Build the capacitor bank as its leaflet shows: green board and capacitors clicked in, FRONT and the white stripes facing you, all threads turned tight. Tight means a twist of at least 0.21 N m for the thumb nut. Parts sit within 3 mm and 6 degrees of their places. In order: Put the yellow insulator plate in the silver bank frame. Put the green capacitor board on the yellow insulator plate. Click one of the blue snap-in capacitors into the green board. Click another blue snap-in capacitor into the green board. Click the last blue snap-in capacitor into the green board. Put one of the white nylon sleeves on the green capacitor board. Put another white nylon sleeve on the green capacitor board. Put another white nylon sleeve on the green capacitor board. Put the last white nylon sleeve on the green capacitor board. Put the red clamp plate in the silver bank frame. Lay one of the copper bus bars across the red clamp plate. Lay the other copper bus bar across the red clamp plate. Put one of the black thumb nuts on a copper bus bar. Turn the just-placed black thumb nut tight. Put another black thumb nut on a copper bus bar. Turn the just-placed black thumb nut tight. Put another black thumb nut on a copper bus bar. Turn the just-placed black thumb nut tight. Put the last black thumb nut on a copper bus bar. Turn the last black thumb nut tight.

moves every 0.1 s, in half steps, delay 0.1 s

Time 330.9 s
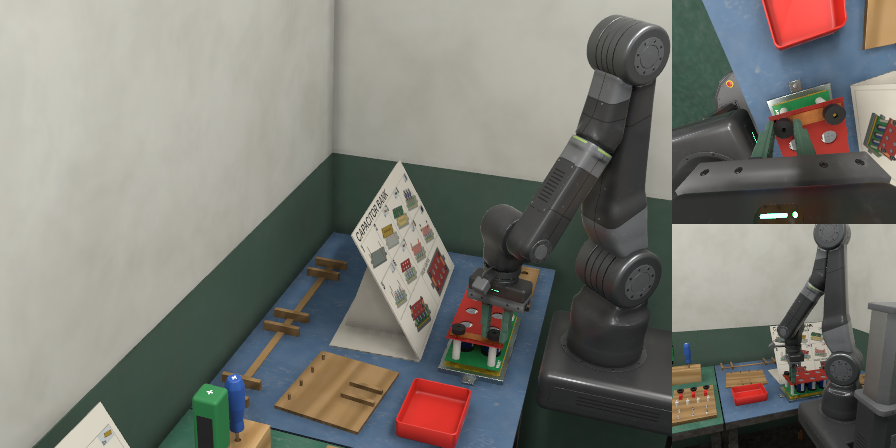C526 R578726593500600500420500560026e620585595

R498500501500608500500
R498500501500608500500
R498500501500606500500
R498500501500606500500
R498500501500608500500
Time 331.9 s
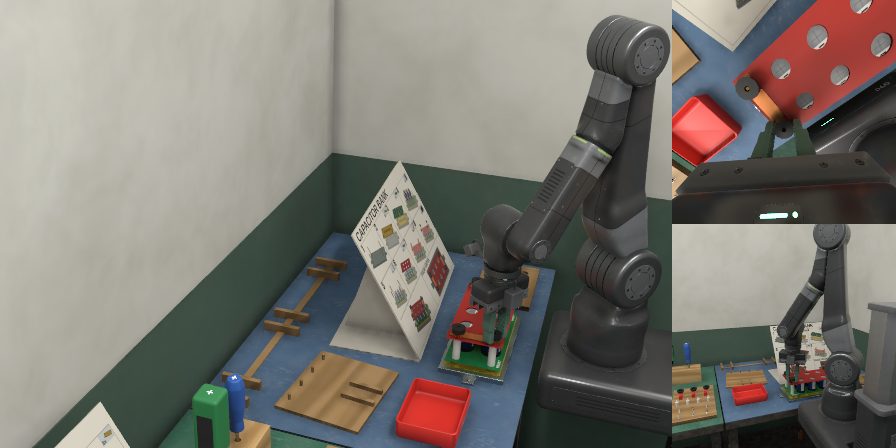C526 R578726592500600500586500551026e620585595

R499500503500608500500
R499500503500606500500
R501500502500606500500
R501500502500608500500
R501500502500600500510
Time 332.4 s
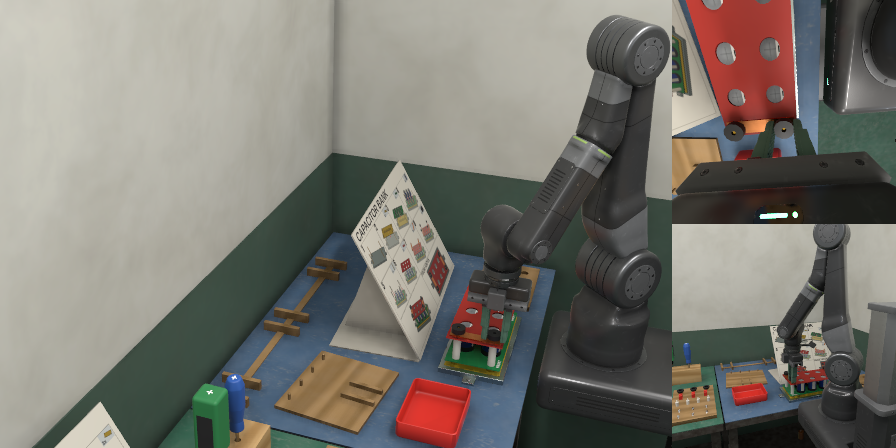C526 R578726592500600500590500457026e620585595

R501500502499564498500
hold
R501500502500504500500
hold
hold
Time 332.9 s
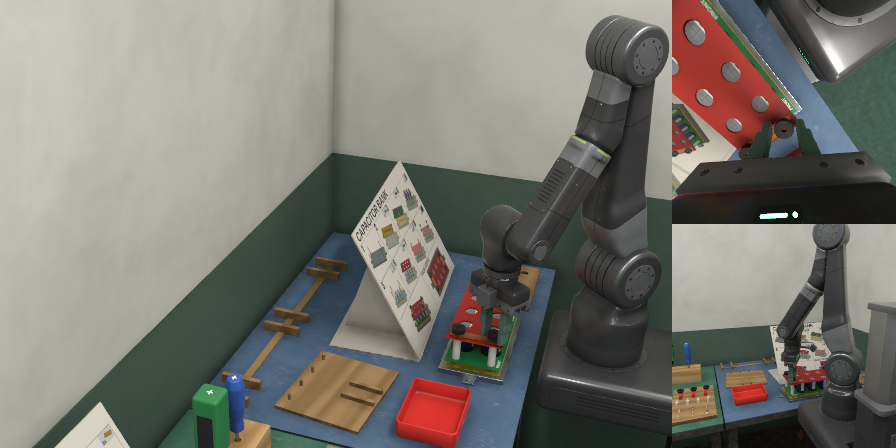C526 R578727593500600500560500420036e620585594

R500500500500492500500
R500500500500456500500
R501500502500416500500
R501498502500396500500
R500498500500394500500
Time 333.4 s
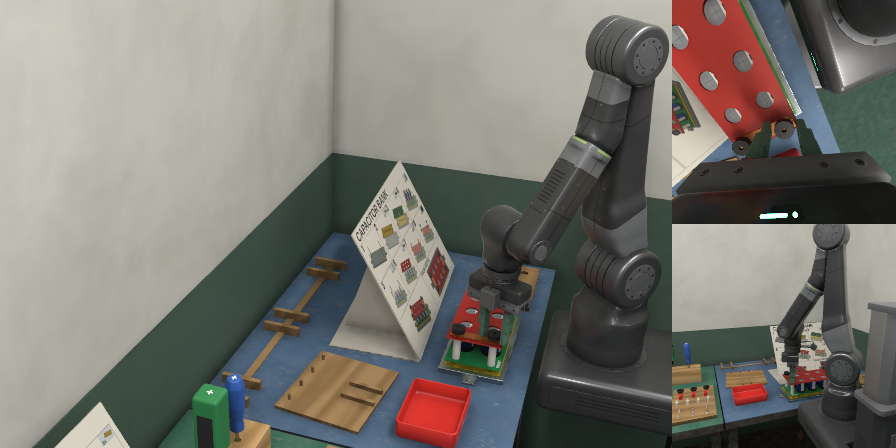C526 R578727593500600500581500442036e620585594

R500500500500394500500
R500500500500394500500
R501500502499392498500
R501500502499392498500
R500500500500394500500
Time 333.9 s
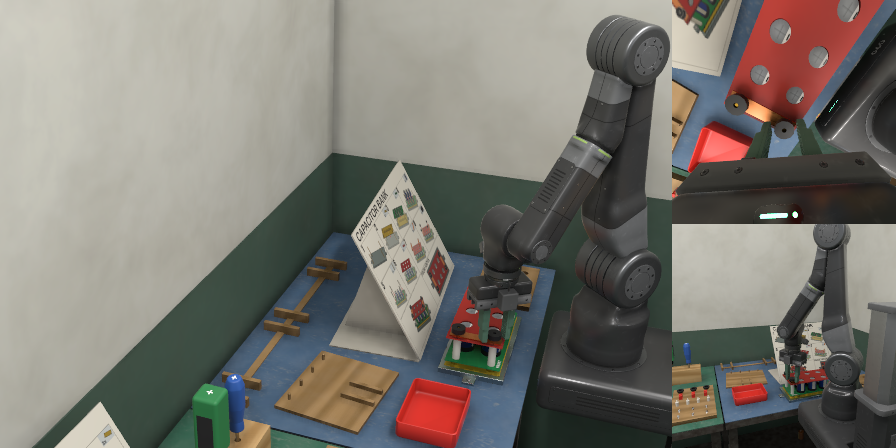C526 R578726593500600500594500535036e620585595

R500500500500394500500
R500500500500392500500
R500500500500392500500
R500498500500394500500
R501498502500394500500
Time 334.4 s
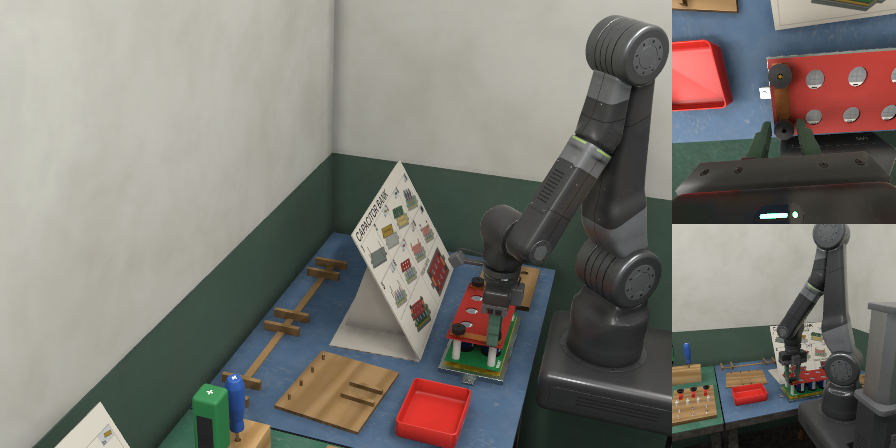C526 R578727593500600500522500597036e620585594

R501500502500392500500
R500500500500392500500
R500500500500394500500
R500500500500394500500
R501500502500392500500
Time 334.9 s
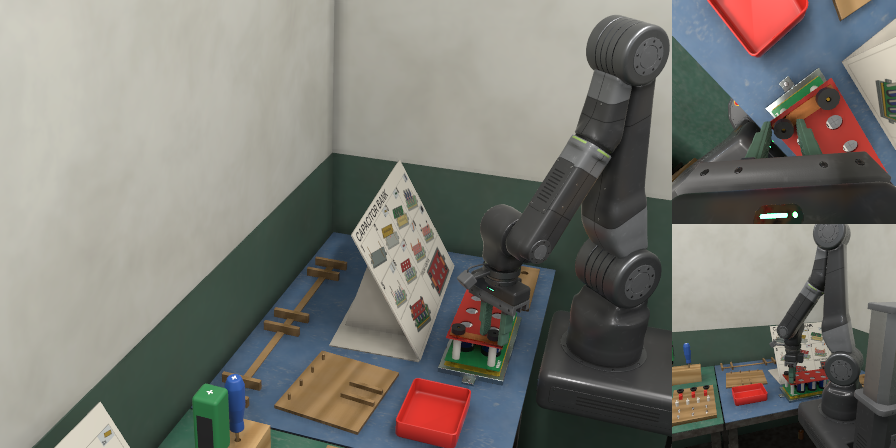C526 R578726593500600500431500573036e620585595

R501500502500392500500
R500500500500394500500
R500500500500394500500
R500500500500392500500
R501498502500392500500
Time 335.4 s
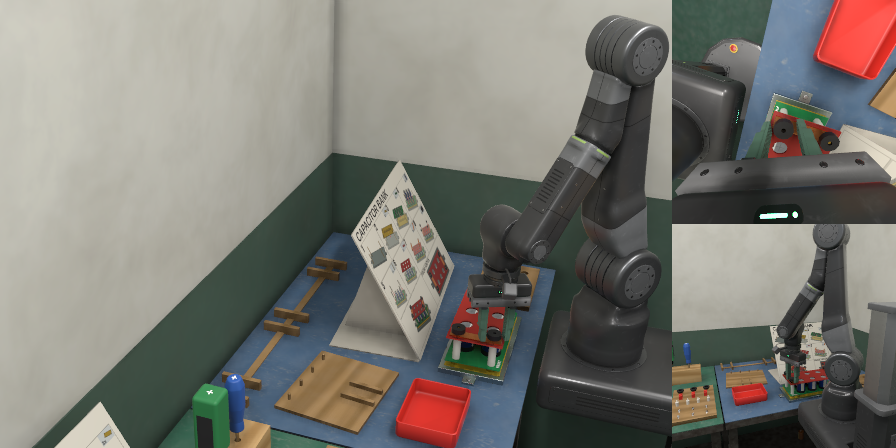C526 R578727593500600500401500483036e620585595

R501498502500394500500
R500500500500394500500
R500500500500394500500
R500500500500392500500
R501500502500392500500
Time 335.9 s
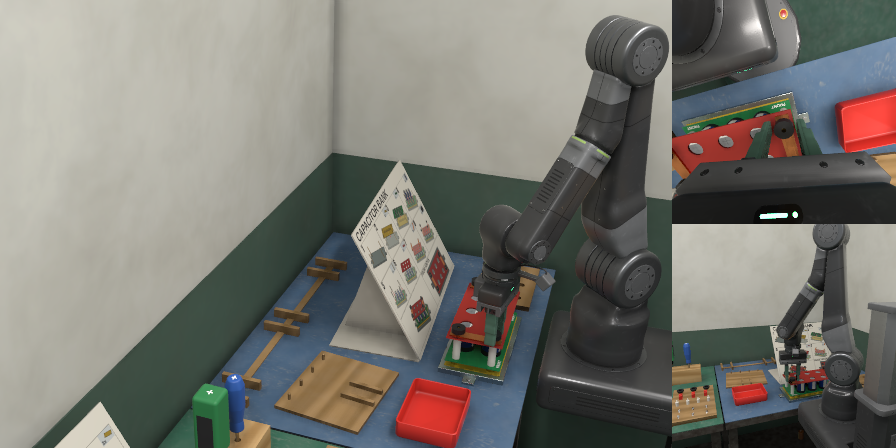C526 R578726593500600500459500409036e620585594

R501500502500400500500
R500500500498438501500
R500500500498476501500
R500500500500496500500
R501498502500500500465
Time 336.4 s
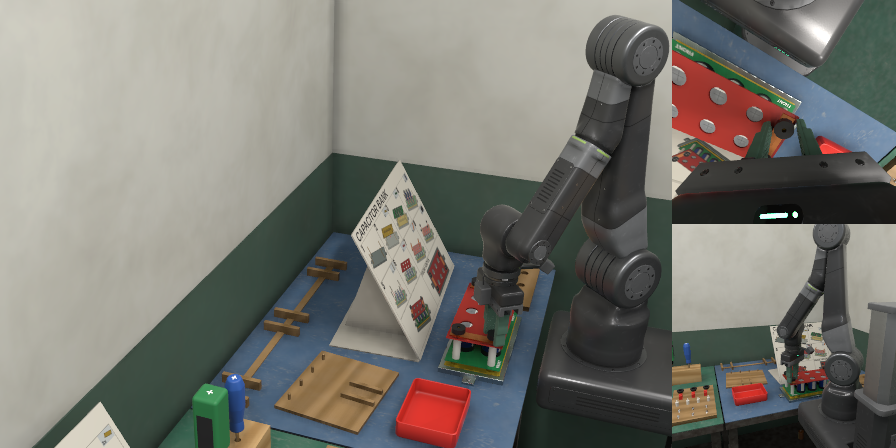C526 R578727593500600500526500403036e620585595

hold
hold
hold
hold
hold
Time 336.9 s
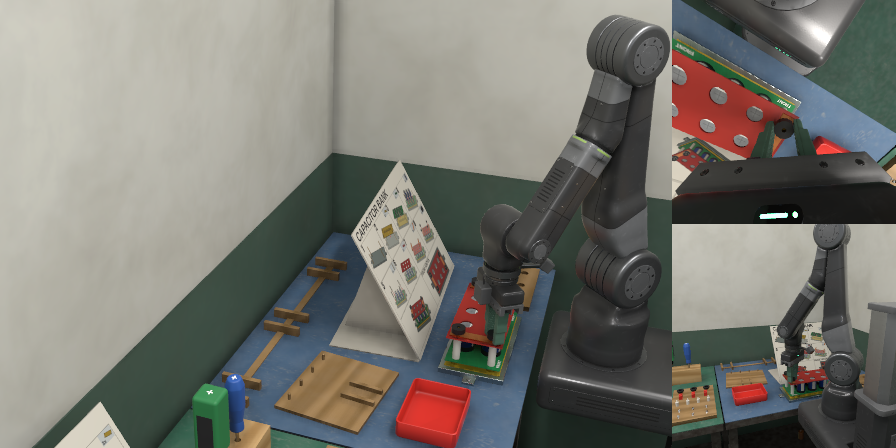C526 R578726593500600500526500403027e620585595

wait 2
R501500502500544500500
R501500502500588500500
R501500502500606500500
R501500502500606500500
R501500502500608500500
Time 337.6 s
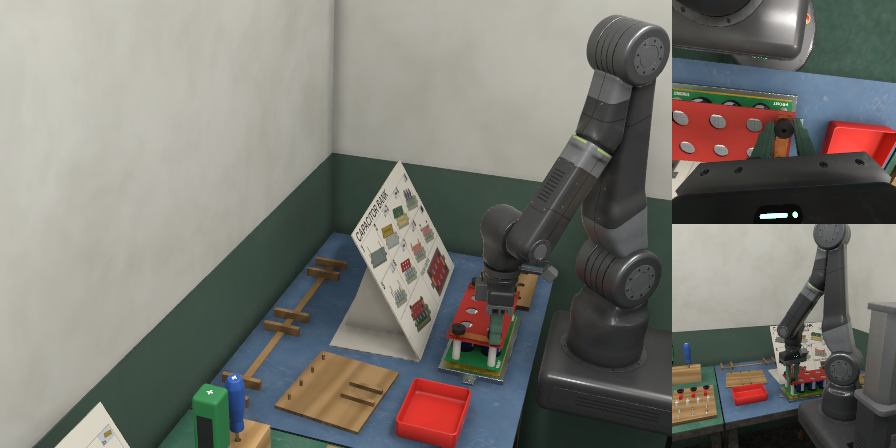C526 R578726593500600500485500401027e620585595

R500500500500608500500
R500500500500606500500
R500500500500606500500
R501500502500608500500
R501500502500608500500
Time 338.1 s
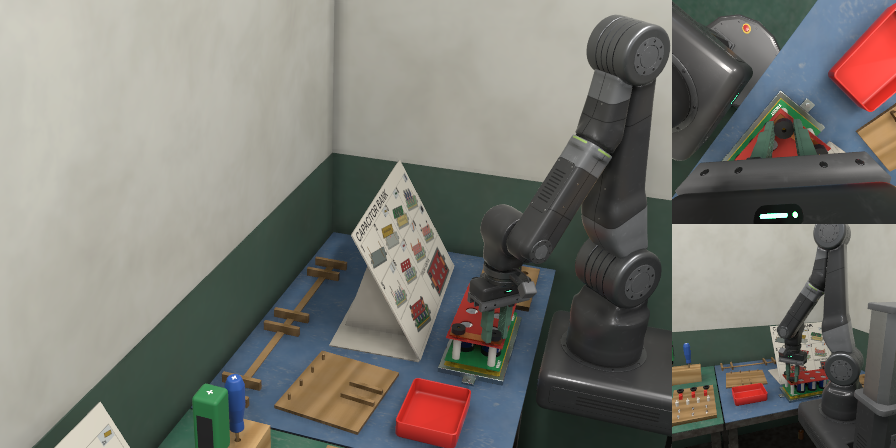C526 R578726593500600500406500466027e620585595

R501500502500608500500
R500500500500608500500
R500500500500606500500
R500500500500606500500
R500500500500608500500
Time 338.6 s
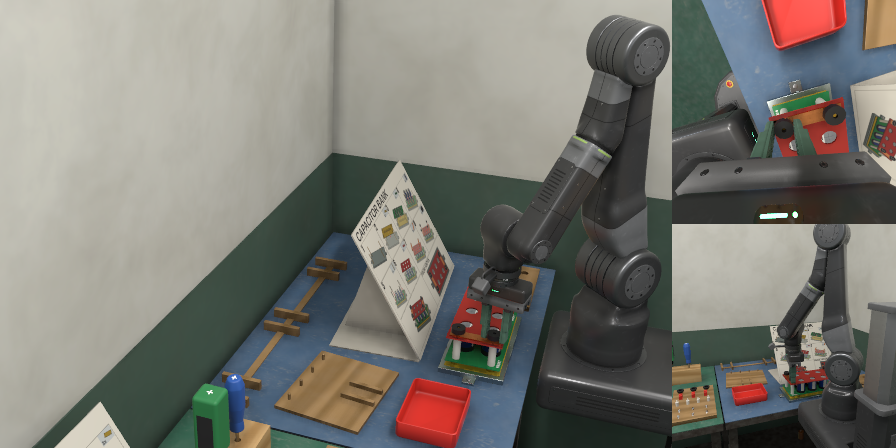C526 R578726593500600500420500560027e620585595

R500500500498608501500
R500500500498606501500
R500500500500606500500
R500500500500608500500
R500500500500608500500
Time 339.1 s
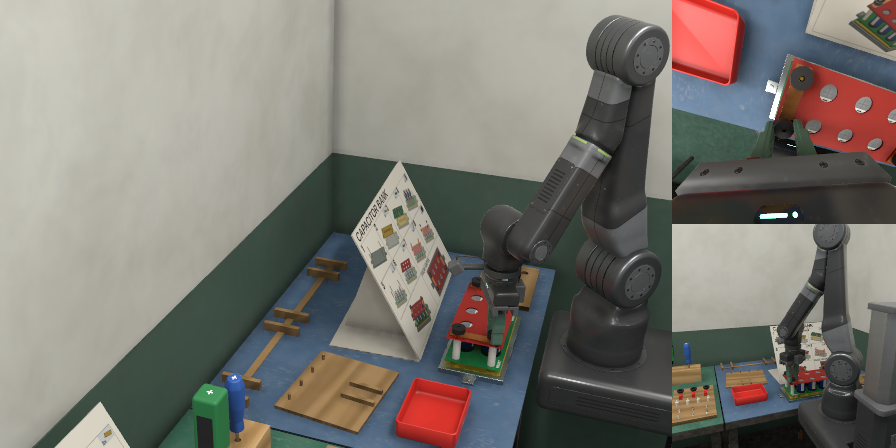C526 R578726593500600500505500600027e620585595

R501500502500608500500
R501500502500608500500
R501500502500606500500
R501500502500606500500
R501500502500608500500
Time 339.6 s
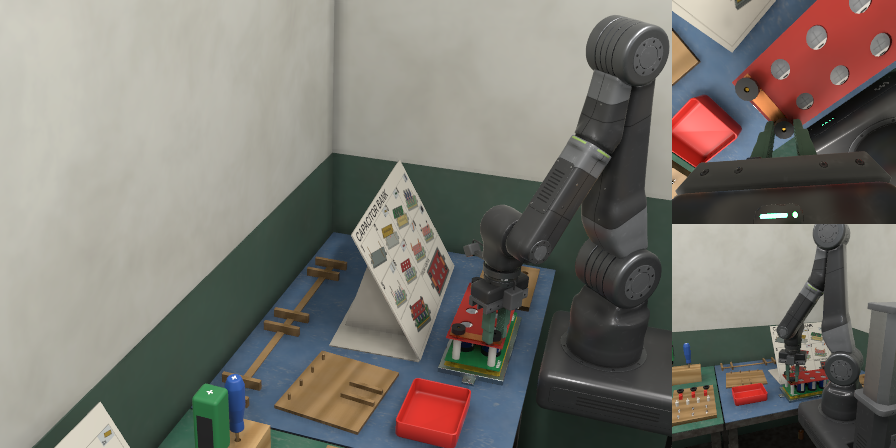C526 R578727593500600500586500551027e620585594

R501500502500608500500
R501500502500606500500
R501500502500606500500
R501500502500608500500
R501500502500600500510
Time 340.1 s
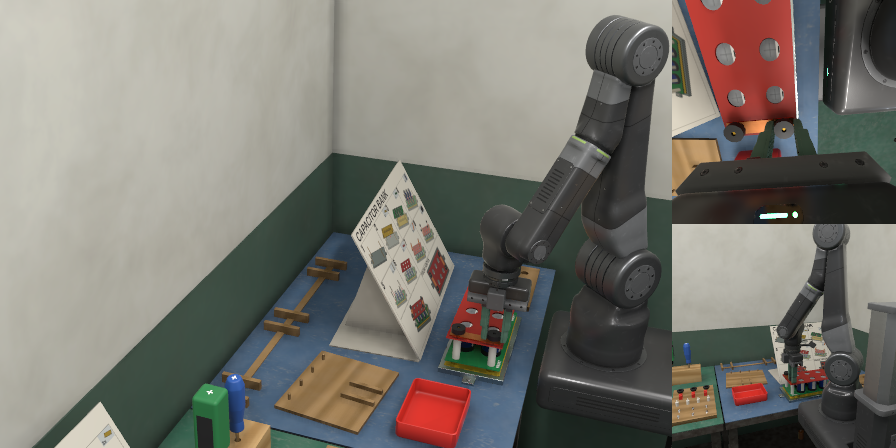C526 R578727593500600500590500457027e620585595

R501500502500564500509
hold
hold
hold
R500500500
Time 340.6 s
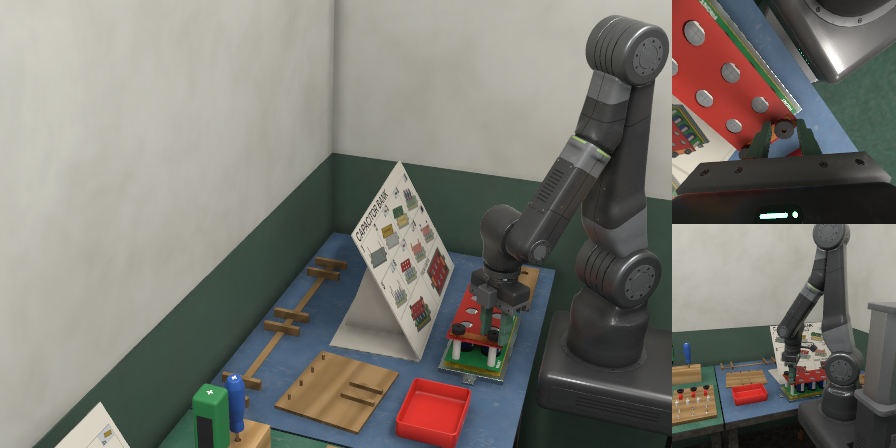C526 R578727593500600500560500420036e620585595

R500500500500492500500
R500500500500456500500
R500500500500418500500
R500500500500398500500
R500500500500394500500
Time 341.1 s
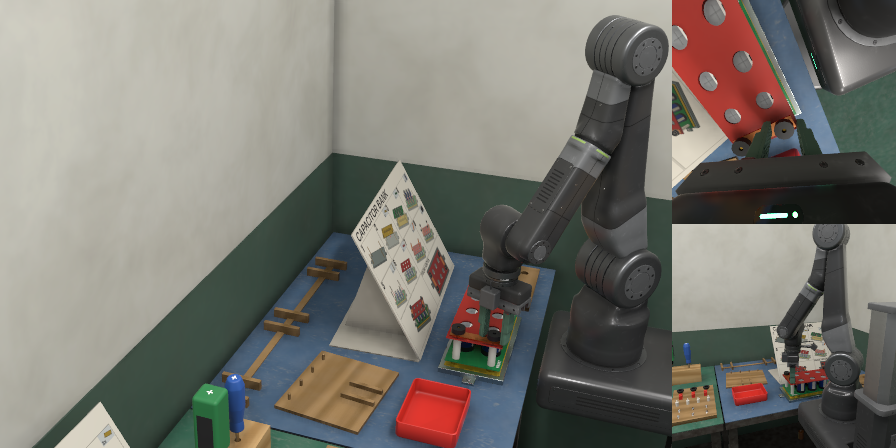C526 R578727593500600500581500442036e620585594

R500500500500392500500
R501500502500392500500
R501500502500394500500
R500498500500394500500
R500498500500392500500
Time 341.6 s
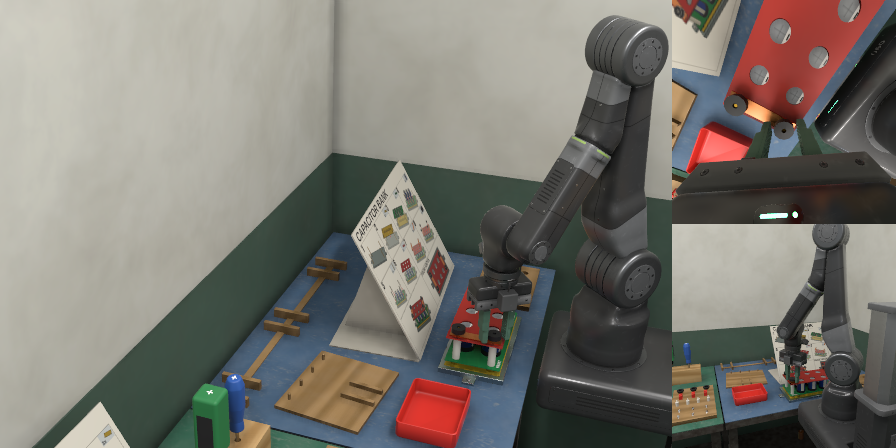C526 R578727593500600500594500535036e620585594

R501500502500392500500
R501500502500394500500
R500500500500394500500
R500500500500392500500
R500500500500392500500
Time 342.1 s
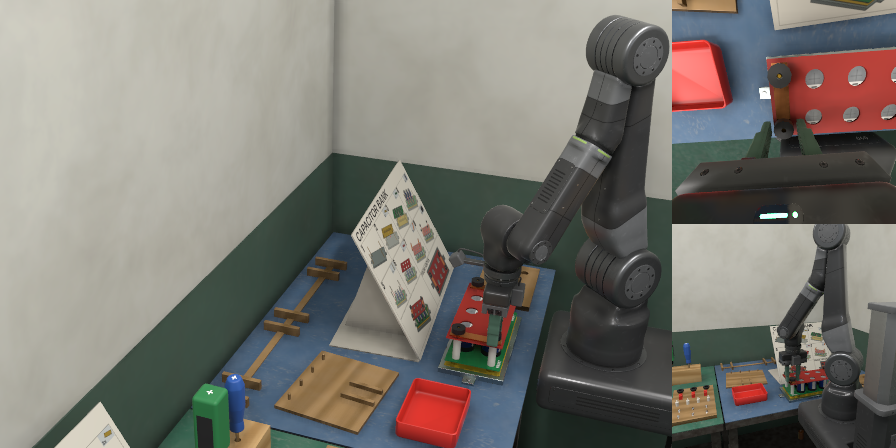C526 R578727593500600500523500597036e620585594

R501500502500394500500
R501500502500394500500
R501500502500394500500
R500500500500392500500
R500500500500392500500
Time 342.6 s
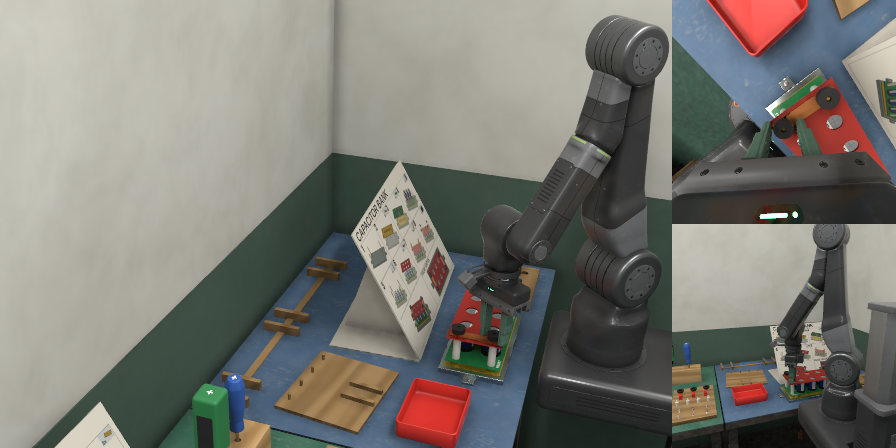C526 R578727593500600500432500573036e620585595

R500498500502394499500
R500498500500394500500
R500500500500392500500
R501500502500392500500
R501500502500394500500
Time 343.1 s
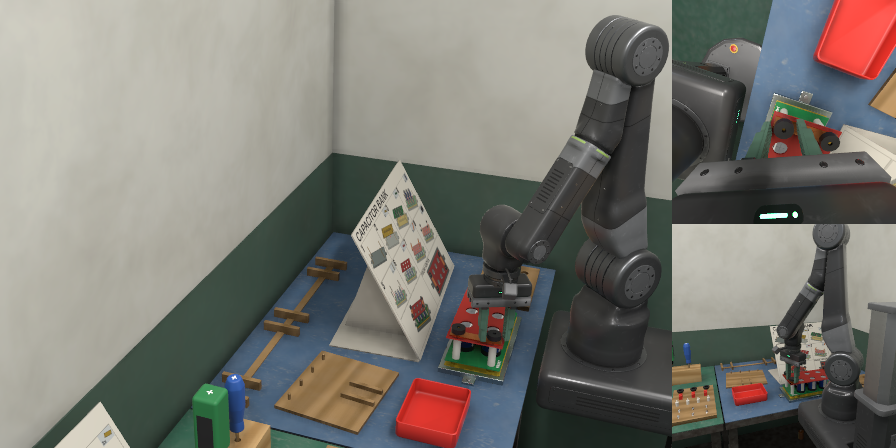C526 R578727593500600500401500483036e620585594

R500500500500394500500
R500500500500392500500
R500500500500392500500
R501500502498394501500
R501500502498394501500
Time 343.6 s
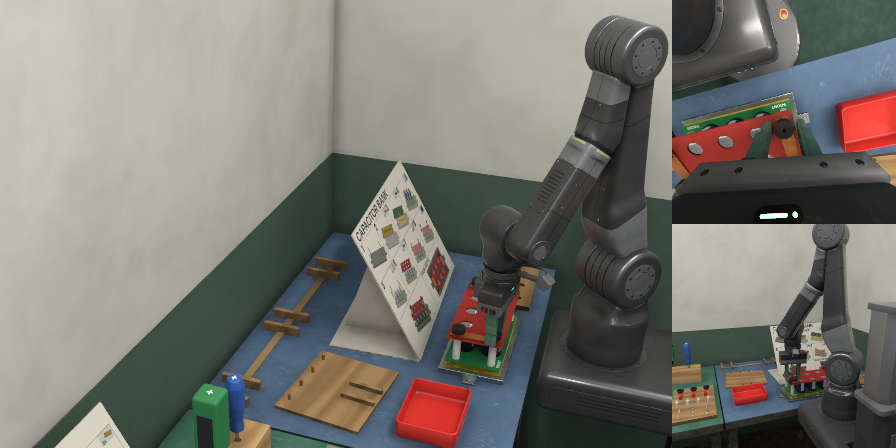C526 R578727593500600500460500409036e620586594

R500498500500400500500
R500498500500436500500
R500500500500476500500
hold
R500500500500500500465
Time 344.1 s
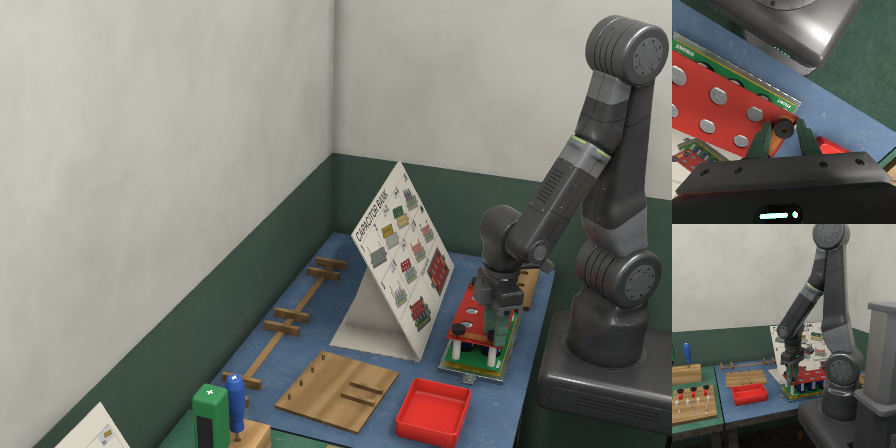C526 R578727593500600500526500403036e620585594

hold
hold
hold
hold
hold
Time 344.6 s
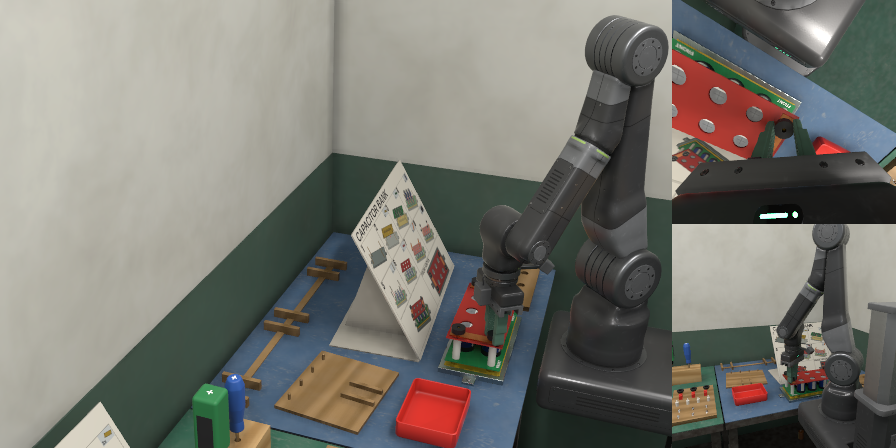C526 R578727593500600500526500403025e620585594

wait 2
R501500502500544500500
R501500502500588500500
R501500502500606500500
R501500502500606500500
R501500502500608500500
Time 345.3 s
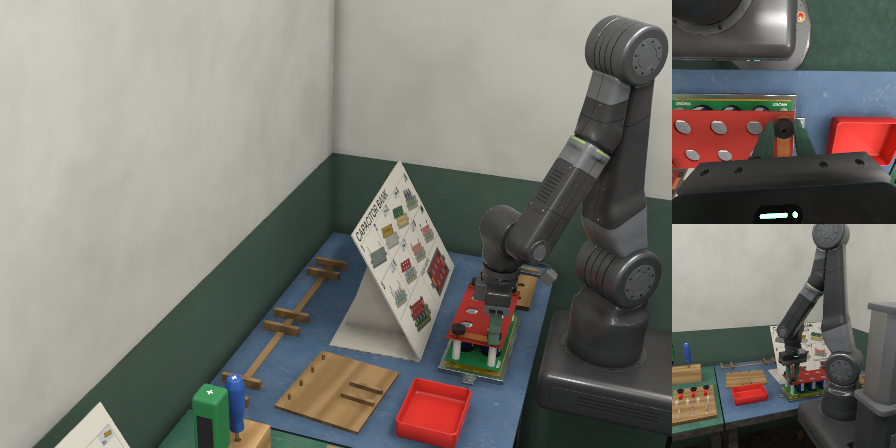C526 R578727593500600500466500406025e620585594

R500500500500608500500
R500500500500606500500
R500500500500606500500
R500500500500608500500
R500500500500608500500
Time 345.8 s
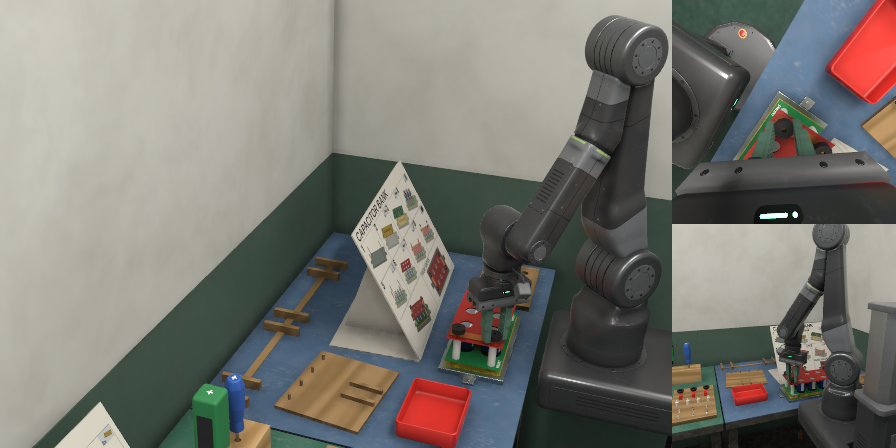C526 R578727593500600500403500476025e620585594

R500500500500606500500
R500500500500606500500
R500500500500608500500
R500500500500608500500
R500500500500608500500
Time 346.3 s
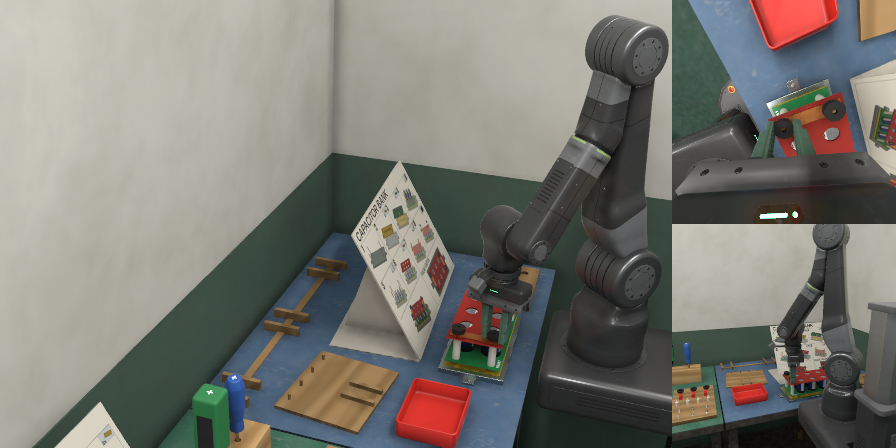C526 R578727593500600500426500567025e620585594

R498500501500606500500
R498500501500606500500
R498500501500608500500
R498500501500608500500
R498500501500608500500
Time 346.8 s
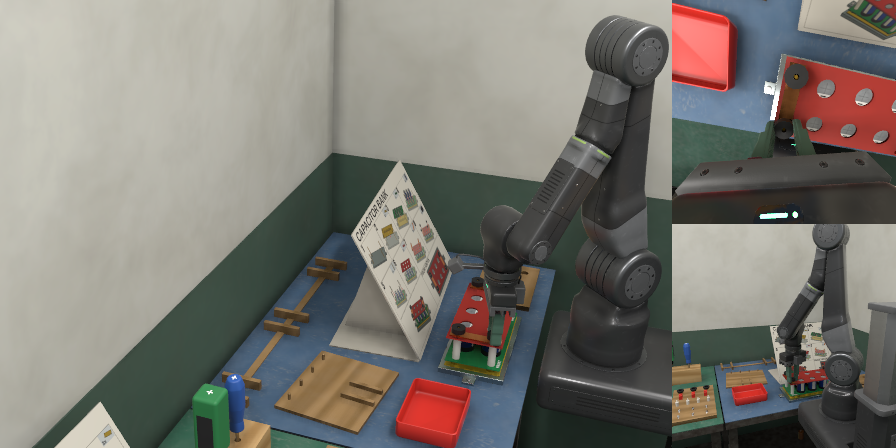C526 R578727593500600500515500599025e620585594

R498500501500606500500
R499500503500606500500
R499500503500608500500
R499500503500608500500
R499500503500608500500
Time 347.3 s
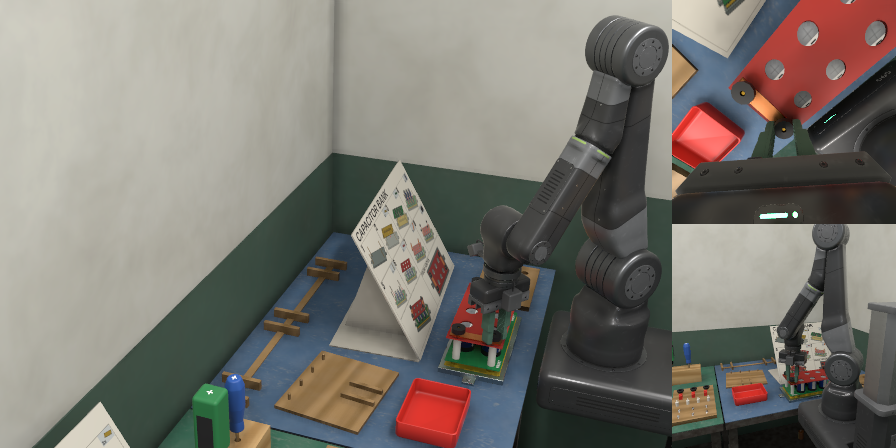C526 R578727592500600500591500542025e620586594

R501500502500606500500
R501500502500606500500
R501500502500608500500
R501500502500608500500
R501500502500600500510
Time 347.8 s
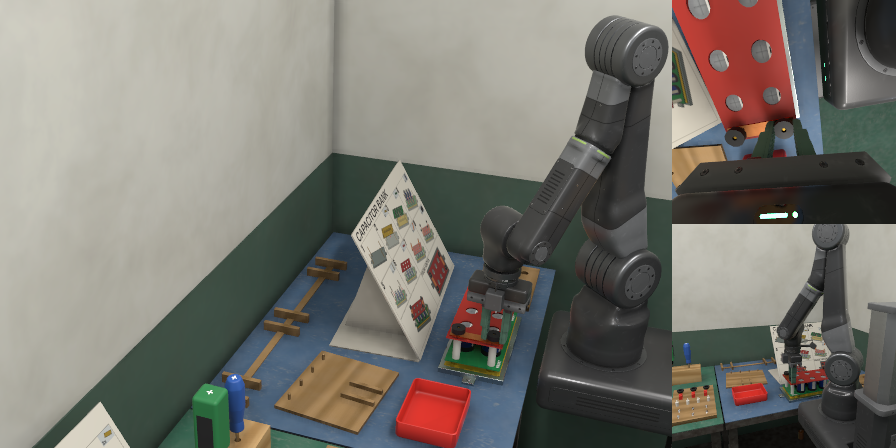C526 R578727592500600500585500448025e620586594

R501500502500564500500
hold
hold
hold
hold
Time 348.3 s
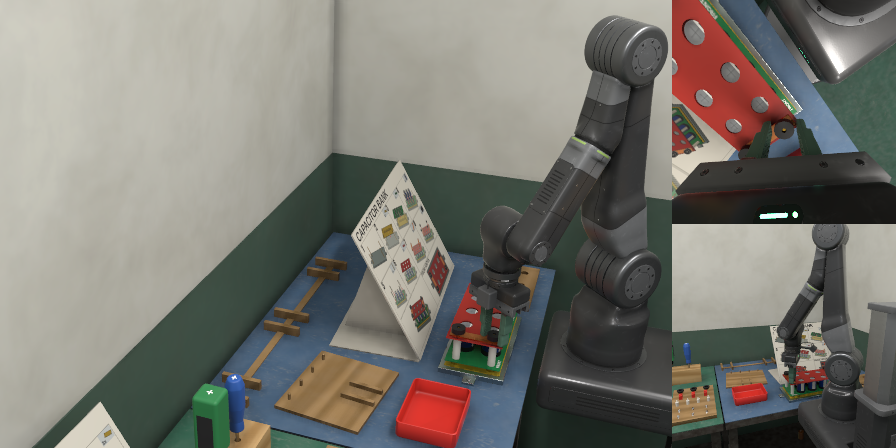C526 R578727593500600500560500420035e619586594

R500498500500494500500
R500498500500458500500
R500500500500418500500
R500500500500400500500
R500500500500396500500
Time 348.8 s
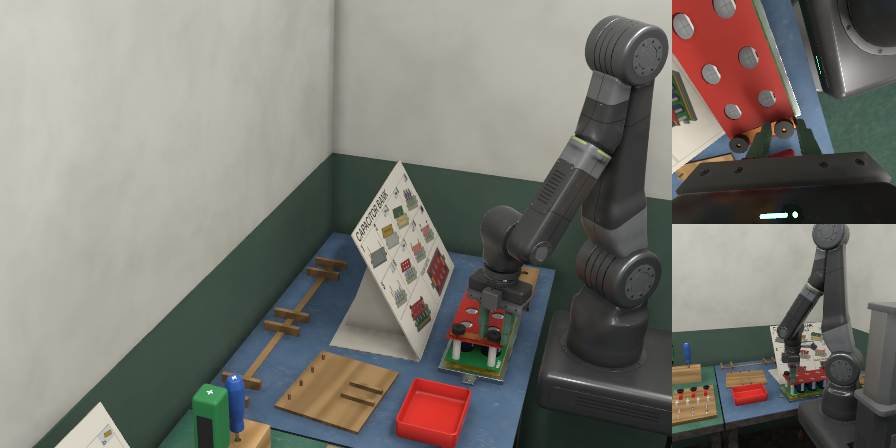C526 R578727593500600501586500449035e620586594

R501500502500396500500
R501500502499396498500
R501500502499396498500
R500500500500396500500
R500500500500396500500
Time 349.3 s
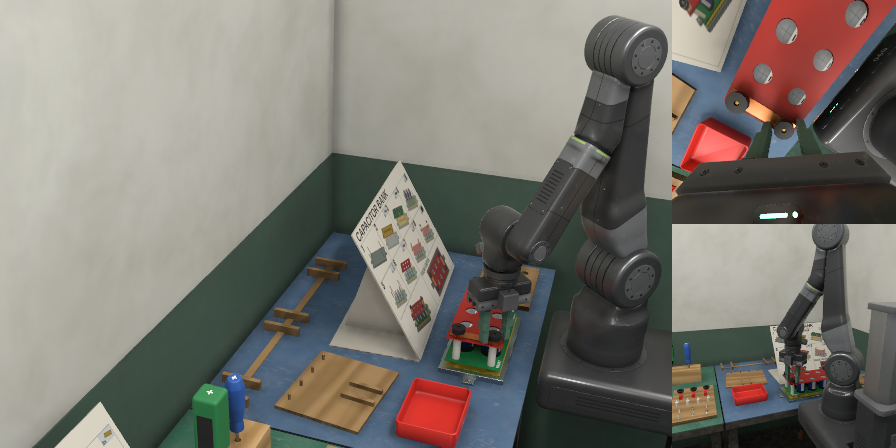C526 R578727593500600500591500541035e619586594

R500498500500394500500
R500500500500394500500
R500500500500396500500
R501500502500396500500
R501500502500396500500
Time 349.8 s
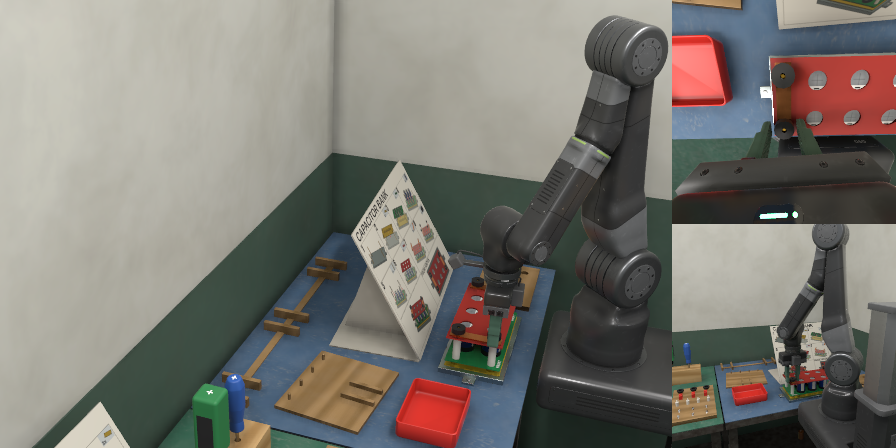C526 R578727592500600500518500598035e619586594

R501500502500396500500
R500500500500396500500
R500498500500396500500
R500498500500396500500
R500500500500396500500
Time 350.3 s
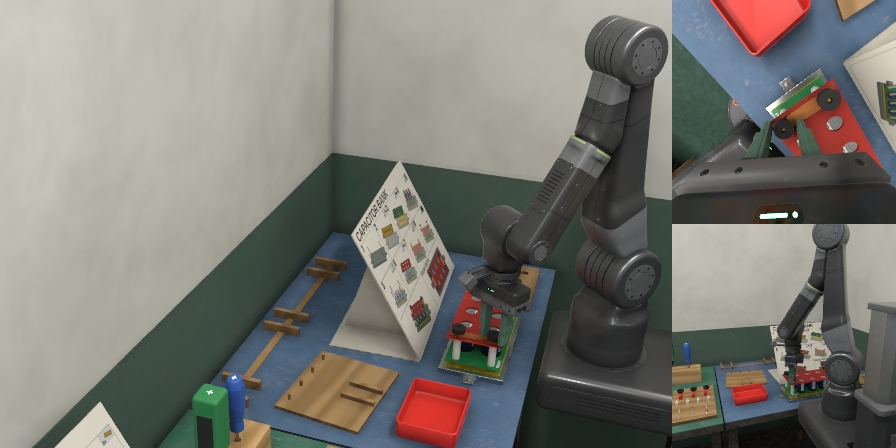C526 R578727593500600500430500572035e620585594

R500500500500396500500
R501500502500394500500
R501500502500402500500
R500500500500438500500
hold
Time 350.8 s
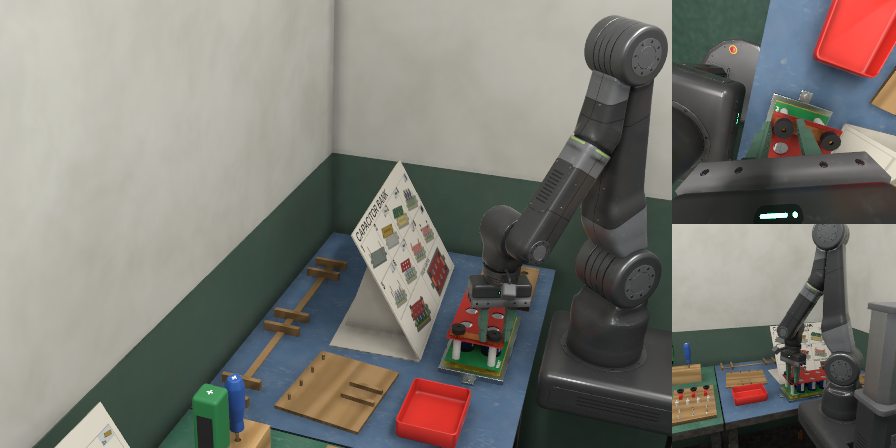C526 R578727593500600500401500489035e619586594

R500500500500496500500
R501500502500500500465
hold
hold
hold
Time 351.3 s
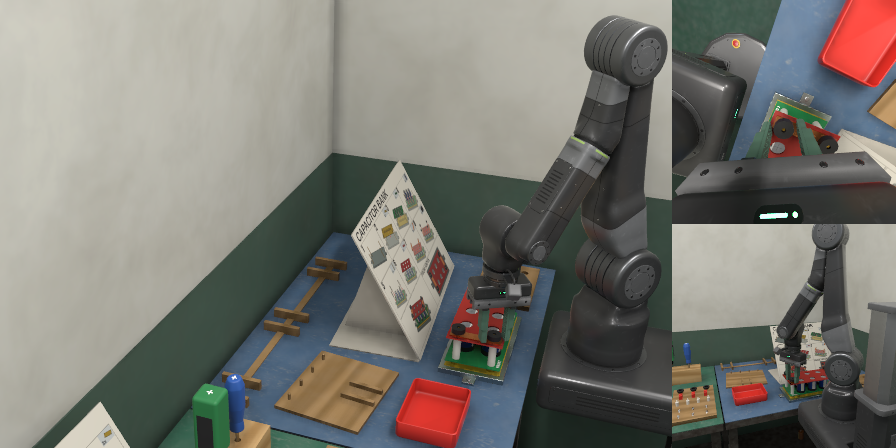C526 R578727593500600500401500485027e619586594

hold
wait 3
R500500500500546500500
R500500500500592500500
R500500500500612500500
R500500500500612500500
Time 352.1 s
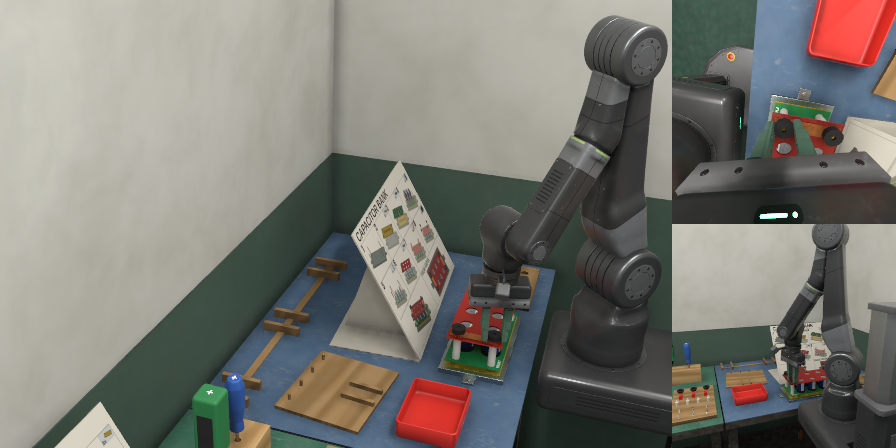C526 R578727593500600500402500517026e619586594

R500500500500612500500
R500500500500612500500
R498500501500614500500
R498500501500614500500
R498500501500612500500
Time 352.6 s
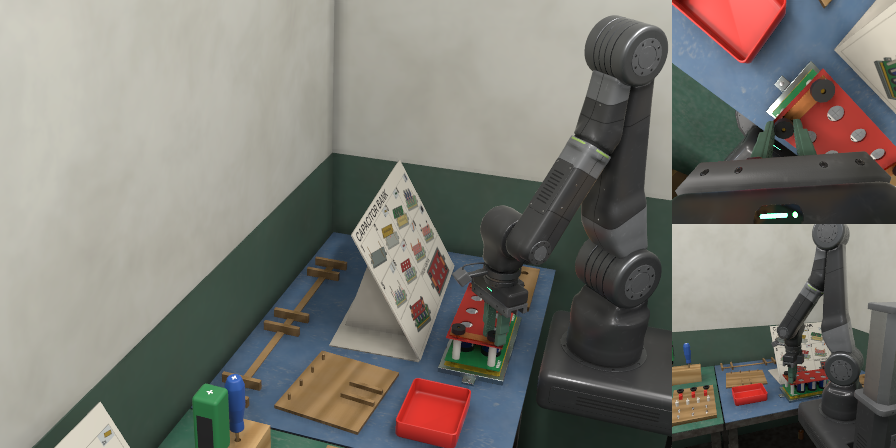C526 R578727593500600500464500593026e619586594

R498500501500612500500
R498500501500614500500
R498500501500614500500
R499500503500614500500
R499500503500614500500
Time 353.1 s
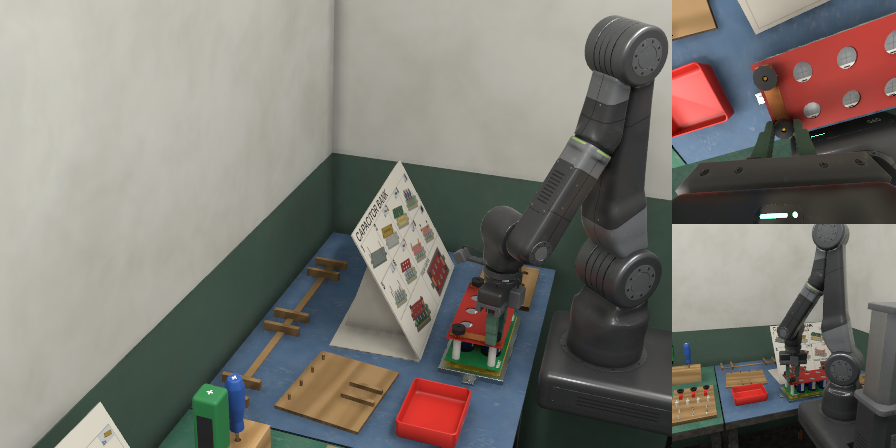C526 R578727592500600500554500584027e619586594

R500500500500614500500
R500500500500606500500
R500500500500570500500
hold
hold
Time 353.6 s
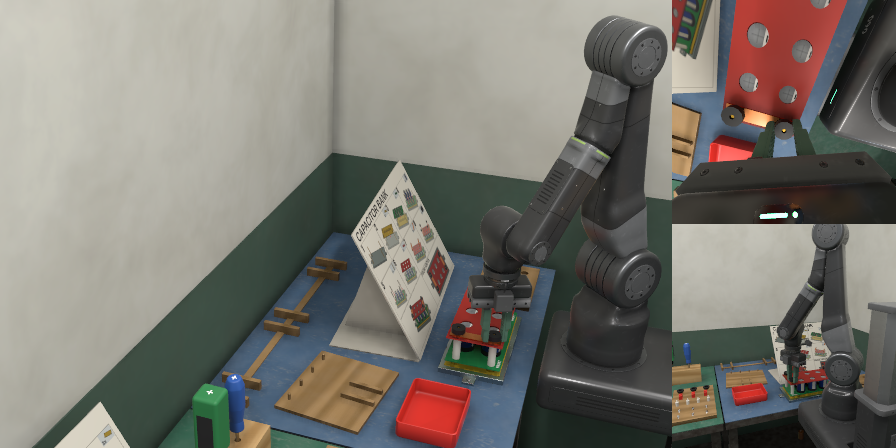C526 R578727593500600500600500501025e619586594

R500500500500504500500
hold
R500500500500504500510
hold
hold
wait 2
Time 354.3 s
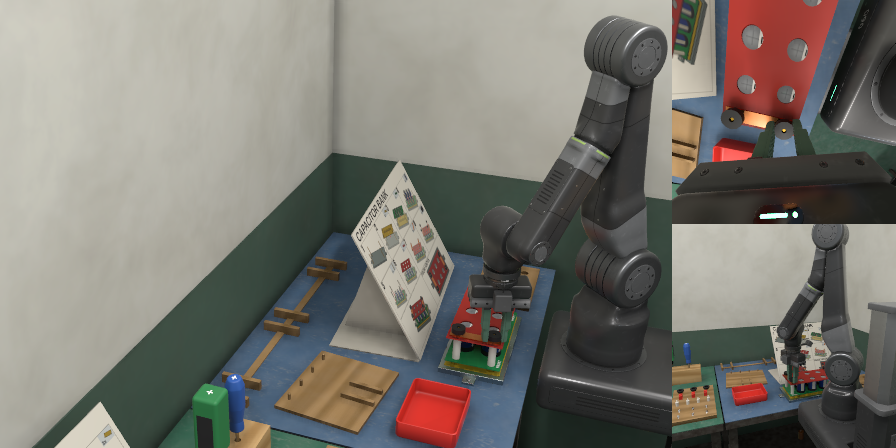C526 R578727593500600501600500499026e619586594

hold
hold
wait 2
R500480500
R499458504500498500540
R496438518498490501540
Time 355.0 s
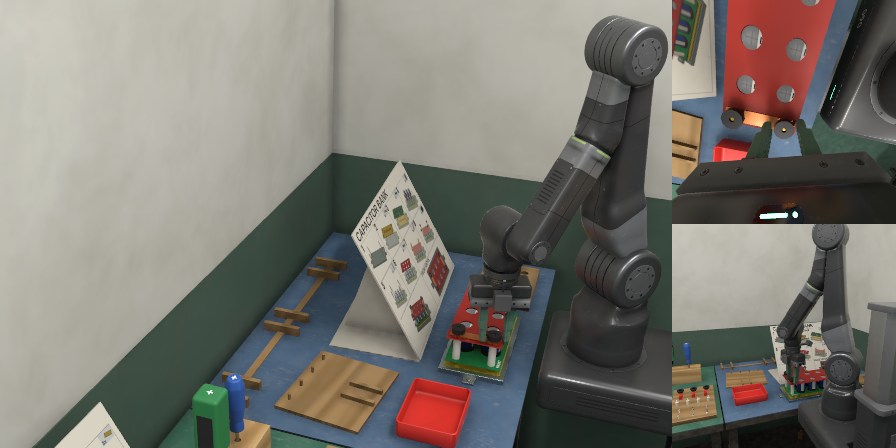C526 R578726593500600501600500497035e621585595

R491430535500482500540
R486432551500478500540
R485444558500480500540
R486460551500484500535
R490474537502488499500
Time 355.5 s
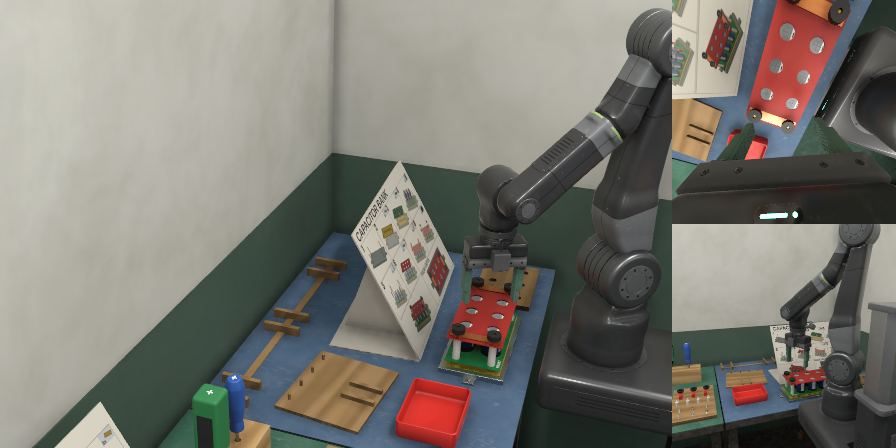C526 R576709602500600499599500512094e640584603

R494488519
hold
hold
hold
hold
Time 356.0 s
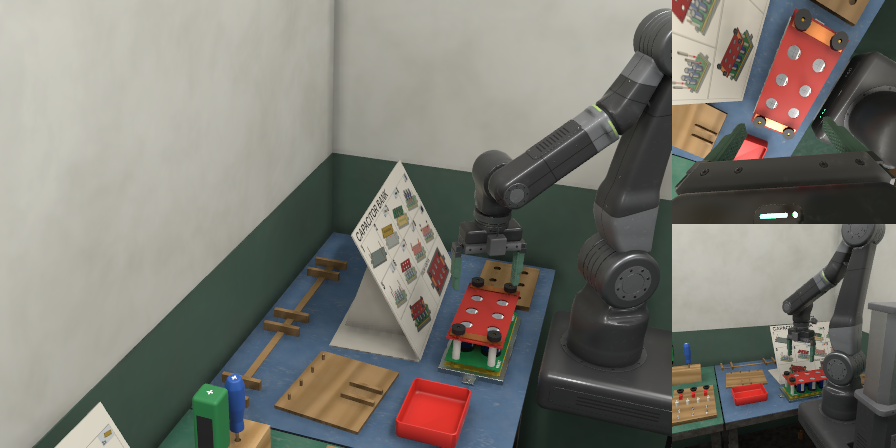C526 R574706607500600500598500517110e642584603

hold
hold
hold
hold
hold
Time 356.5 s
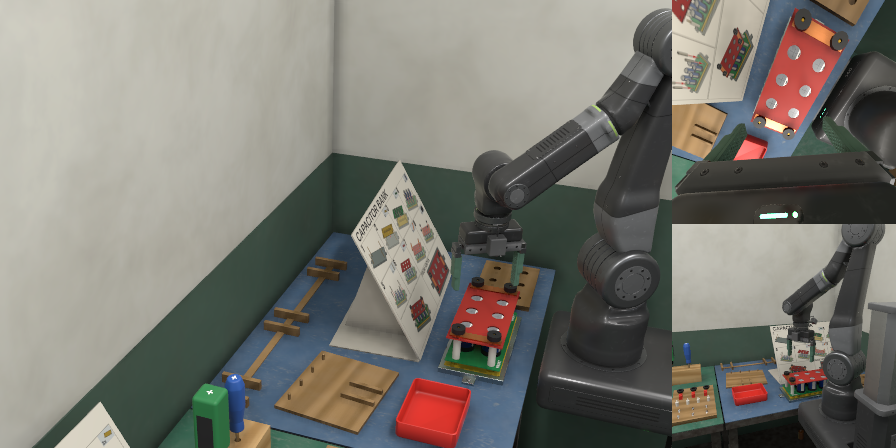C526 R574706607500600500598500517110e642584603

hold
hold
hold
hold
hold
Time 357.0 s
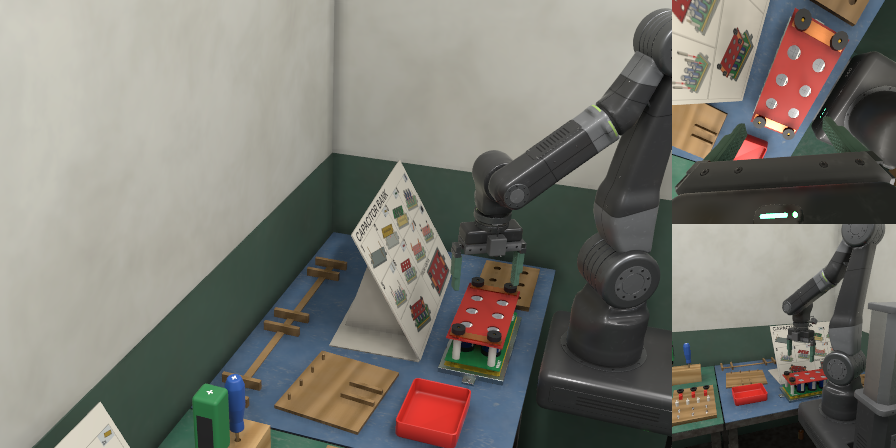C526 R574706607500600500598500517110e642584603

done
